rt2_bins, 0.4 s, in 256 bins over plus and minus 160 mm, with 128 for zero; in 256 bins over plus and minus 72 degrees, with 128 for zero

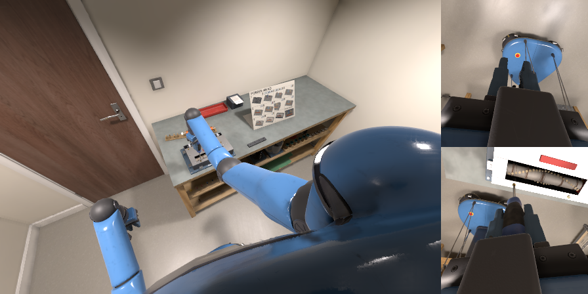R 658 -176 1050, 0 0 -100, 39 -92 0, 30. L 410 231 1003, 1 0 -100, 0 -100 0, 22. Base. Head -27 52. Camera 97 -34 1763, 55 -28 -79, -45 -89 0

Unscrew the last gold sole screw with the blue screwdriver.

0 127 129 128 128 128 216 255 128 128 128 128 128 128 196 128 128 128 128 128
